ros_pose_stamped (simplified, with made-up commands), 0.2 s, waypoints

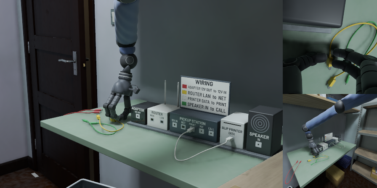R 756 48 12, -30 -8 -95, -92 -25 31, 11, tips 0 -18 159, 15 16 160, -15 16 158. Base. Camera -67 -1240 474, 58 78 -22, 80 -60 0
pose: {position: {x: 0.7558, y: 0.0476, z: 0.0121}, orientation: {x: 0.783, y: -0.601, z: -0.099, w: 0.124}}
gripper: {position: 0.0114}
thumb: {thumb_x: 0.0000, thumb_y: -0.0179, thumb_z: 0.1588}
index: {index_x: 0.0152, index_y: 0.0164, index_z: 0.1598}
middle: {middle_x: -0.0152, middle_y: 0.0156, middle_z: 0.1581}
base: {forward: 0.0000, left: 0.0000, turn_left: 0.000}

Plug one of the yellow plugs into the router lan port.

pose: {position: {x: 0.7533, y: 0.0471, z: 0.0079}, orientation: {x: 0.784, y: -0.602, z: -0.091, w: 0.119}}
gripper: {position: 0.0115}
thumb: {thumb_x: 0.0000, thumb_y: -0.0178, thumb_z: 0.1588}
index: {index_x: 0.0152, index_y: 0.0166, index_z: 0.1597}
middle: {middle_x: -0.0152, middle_y: 0.0166, middle_z: 0.1611}
